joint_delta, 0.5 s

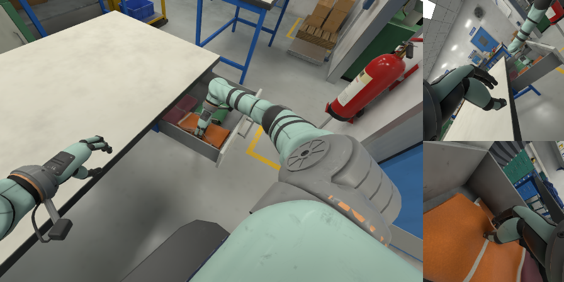R joints 35 52 -26 56 128 -103 -84, 459 -396 673, 5 1 -100, -28 96 0, 16, tips 16 32 105, 18 60 105, 3 60 105. L joints 125 44 -129 131 144 45 -53, 417 -29 921, 21 -37 -91, -45 79 -42, 35, tips 13 -15 105, 17 -63 106, 3 -63 106. Torso joints 200. Base. Head -43 49. Camera 141 -55 1308, 34 -45 -83, -67 -73 12

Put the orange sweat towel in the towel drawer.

R508496503476531473493499i500500500m500500500 L500500500500500500500501t500500500i500500500m500500500 B500500500 E500500
